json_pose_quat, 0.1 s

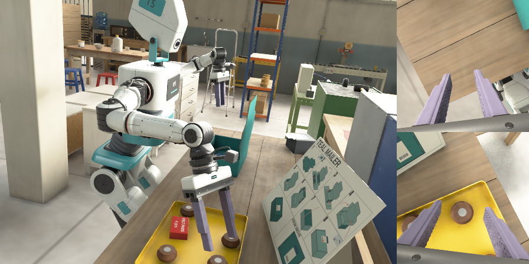R 478 -728 89, 35 -26 -90, -58 -81 0, 74. L 332 289 182, 16 -6 -99, -35 -94 0, 40. Base. Camera 512 -1401 579, -16 94 -32, 98 20 9
{"right": {"position": [0.478, -0.728, 0.089], "rotation": [0.070, 0.928, -0.297, 0.212], "gripper": 0.074}, "left": {"position": [0.332, 0.289, 0.182], "rotation": [0.015, 0.981, -0.176, 0.082], "gripper": 0.040}, "base": [0.000, 0.000, 0.000]}

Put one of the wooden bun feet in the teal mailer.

{"right": {"position": [0.480, -0.729, 0.072]}}
